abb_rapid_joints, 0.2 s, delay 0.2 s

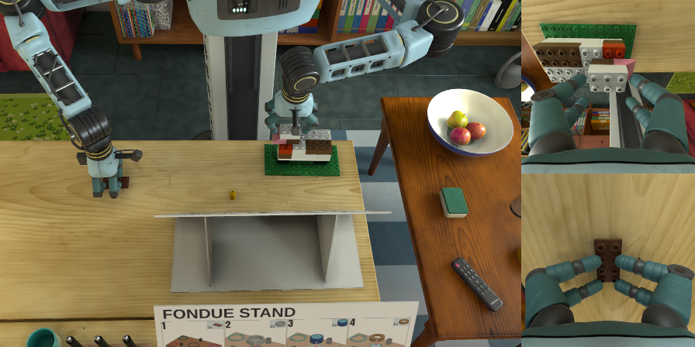R joints 97 94 -129 118 73 -63 37, 327 -413 1, 0 0 -100, 99 -16 0, 14, tips 19 -15 109, 19 16 109, -19 15 109, -19 -15 109. L joints 87 24 -94 111 -83 90 -15, 331 29 131, -20 5 -98, -22 -98 0, 57, tips 19 36 131, 19 -37 131, -19 -36 131, -19 35 130. Torso joints 656. Base. Camera 1024 -238 1001, -54 16 -83, 23 97 4
T_ROB_R: MoveAbsJ [97.5,94.0,-128.6,117.7,73.5,-63.0,36.8], vmax, fine, tool0;
T_ROB_R: g_MoveTo 14.4;
T_ROB_R: Set_thumb [18.6,-15.0,108.5];
T_ROB_R: Set_index [18.6,15.5,108.5];
T_ROB_R: Set_middle [-18.6,15.5,108.8];
T_ROB_R: Set_ring [-18.6,-15.1,108.7];
T_ROB_L: MoveAbsJ [86.7,23.9,-93.5,111.2,-83.2,89.8,-15.5], vmax, fine, tool0;
T_ROB_L: g_MoveTo 56.7;
T_ROB_L: Set_thumb [19.0,36.1,130.7];
T_ROB_L: Set_index [18.6,-36.8,130.9];
T_ROB_L: Set_middle [-18.6,-35.5,130.7];
T_ROB_L: Set_ring [-18.6,35.4,130.4];
Set_torso [656.0];
Set_base [0.0,0.0,0.0];

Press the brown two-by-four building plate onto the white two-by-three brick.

T_ROB_R: MoveAbsJ [100.1,95.0,-122.6,126.6,75.1,-72.6,38.7], vmax, fine, tool0;
T_ROB_R: g_MoveTo 0.0;
T_ROB_R: Set_thumb [18.6,-11.0,105.8];
T_ROB_R: Set_index [18.6,9.6,104.7];
T_ROB_R: Set_middle [-18.6,8.6,104.9];
T_ROB_R: Set_ring [-18.6,-9.1,104.8];
T_ROB_L: MoveAbsJ [90.1,31.8,-89.4,117.5,-77.9,92.8,-9.8], vmax, fine, tool0;
T_ROB_L: g_MoveTo 56.2;
T_ROB_L: Set_thumb [19.0,36.1,130.6];
T_ROB_L: Set_index [18.6,-37.1,130.9];
T_ROB_L: Set_middle [-18.6,-35.5,130.5];
T_ROB_L: Set_ring [-18.6,35.8,130.4];
